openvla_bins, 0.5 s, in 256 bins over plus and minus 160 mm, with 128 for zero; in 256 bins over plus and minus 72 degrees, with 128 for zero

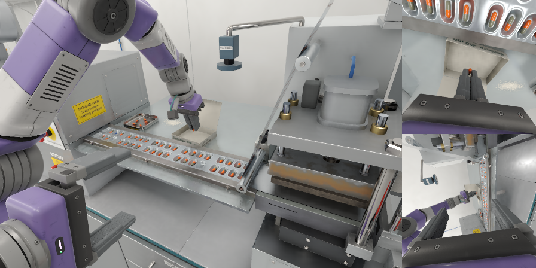R -114 78 329, 42 -25 87, -2 96 29, 94. L -22 -29 784, 24 67 71, -87 -19 46, 6. Camera 405, -7 -87 -49

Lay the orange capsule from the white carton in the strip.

128 128 128 128 128 128 255 135 151 56 128 128 128 19
